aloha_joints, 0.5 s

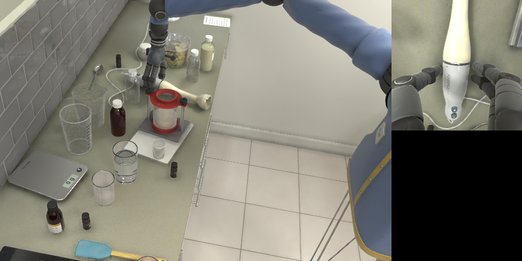R joints 100 44 -124 59 -68 26 31, 912 -580 949, -1 11 -99, 24 97 11, 68, tips 0 -46 176, 15 45 178, -15 44 178. Torso joints 774. Base. Camera 559 892 2022, 8 -75 -66, -98 -18 8
[1.747, 0.774, -2.168, 1.034, -1.188, 0.451, 0.536, 0.45, 0.000, -0.046, 0.176, 0.015, 0.045, 0.178, -0.015, 0.044, 0.178, 0.774, 0.000, 0.000, 0.000]

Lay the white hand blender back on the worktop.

[1.815, 0.781, -2.164, 1.039, -1.264, 0.465, 0.507, 0.45, 0.000, -0.047, 0.176, 0.015, 0.045, 0.178, -0.015, 0.045, 0.178, 0.774, 0.000, 0.000, 0.000]
